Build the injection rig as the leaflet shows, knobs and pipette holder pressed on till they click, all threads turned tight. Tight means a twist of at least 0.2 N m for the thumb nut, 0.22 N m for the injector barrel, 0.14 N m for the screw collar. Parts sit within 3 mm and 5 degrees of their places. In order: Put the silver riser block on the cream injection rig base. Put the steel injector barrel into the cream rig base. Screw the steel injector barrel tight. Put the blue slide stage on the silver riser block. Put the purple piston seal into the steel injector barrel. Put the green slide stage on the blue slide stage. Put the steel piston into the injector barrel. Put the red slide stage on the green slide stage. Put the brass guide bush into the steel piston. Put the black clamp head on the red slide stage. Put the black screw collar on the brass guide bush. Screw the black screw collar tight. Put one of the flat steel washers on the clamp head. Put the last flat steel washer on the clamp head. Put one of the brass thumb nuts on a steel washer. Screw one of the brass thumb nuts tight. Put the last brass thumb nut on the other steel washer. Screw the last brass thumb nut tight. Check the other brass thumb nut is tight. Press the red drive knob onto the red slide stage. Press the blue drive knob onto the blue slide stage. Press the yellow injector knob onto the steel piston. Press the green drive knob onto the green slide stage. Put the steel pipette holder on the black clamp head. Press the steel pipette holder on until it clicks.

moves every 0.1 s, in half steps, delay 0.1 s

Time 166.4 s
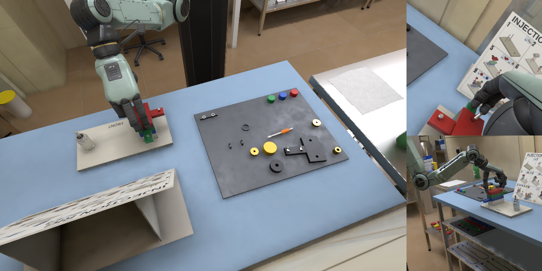C557 R450618346503600499530498405080t519507648i531605650m508607649r487549579e470597443

R555440492t500511500i500490500m500489500
R589466485501498502500t500511500i500489500m500489500
R605484482t500510500i500489500m500489500
R608492483t500509500i500489500m500489500
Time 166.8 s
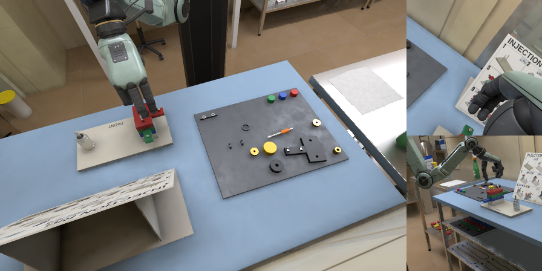C557 R465607343502600499531499405053t519520648i531592650m508592650r487549579e475597439

R606498484t500509500i500489500m500489500
R604500485499498498500t500509500i500496500m500495500
R607504486t500502500i500496500m500496500
R609506485500498500500t500503500m500498500
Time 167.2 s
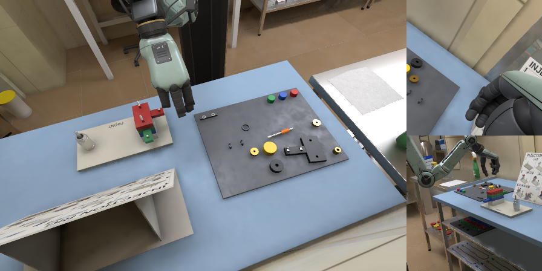C557 R489607340502600499532499405031t519531649i531581650m508581650r487549579e482597439

R606506484t500500499i500499500m500499500
R605508482t501506499i499497499m500497499r500500498
R606510484499498498500t500501500i500499500m500499500r500500501
R604510485t500502500i500499500m500499500r500499500
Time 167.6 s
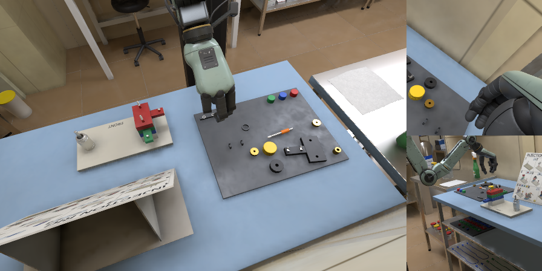C557 R513608336501600500532500405026t520534648i530578649m508579649r487549578e490596436

R604510485t500506499i500497500m500497499r500500498
R606512484500498500500t500499500i500501500m500501500r500500501
R606514484t500498501r500500501
R606514484m500502501
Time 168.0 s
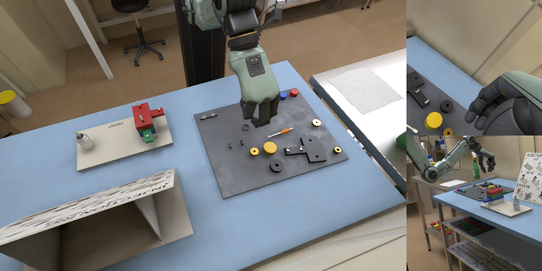C557 R537611333501600501533501406023t520536648i531577649m508578649r487548579e499593431

R604516485497498499500
R602518486
R603520483
R603522483
